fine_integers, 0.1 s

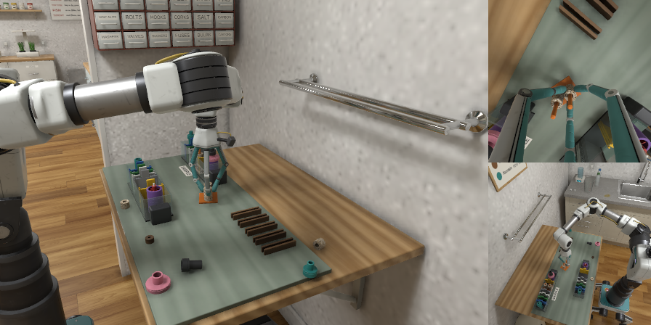R 538 -19 832, 0 0 -100, -100 -9 0, 22, tips 0 -15 200, 14 9 200, -18 11 200. Base. Camera 186 -972 1332, 41 83 -38, 90 -44 0
53759,-1916,83208,23184,-21194,15,2173,0,-1467,19959,1407,868,20014,-1750,1085,19992,0,0,0

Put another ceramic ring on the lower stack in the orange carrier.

53755,-1897,83254,23187,-21194,16,2389,0,-1667,19859,1507,968,19914,-1850,1185,19892,-5,12,2
